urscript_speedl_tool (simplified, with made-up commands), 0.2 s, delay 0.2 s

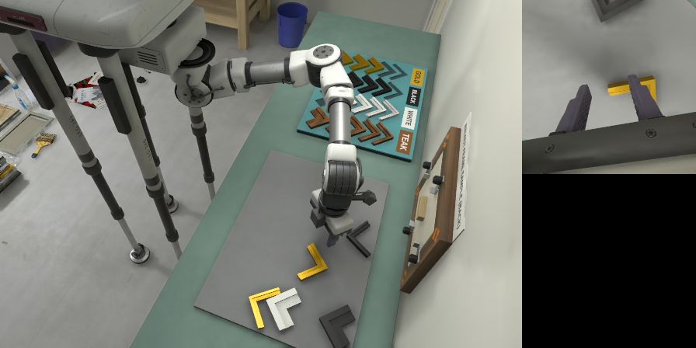R 161 825 462, 0 100 0, 40 0 -91, 48. Base. Camera 896, 0 79 62, 100 0 0

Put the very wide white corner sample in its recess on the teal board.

speedl(in_tool([-0.192, 0.132, 0.008, 0.00, 0.00, 0.00]), a=5)
rq_move(144)
set_base([0.000, 0.000, 0.00])
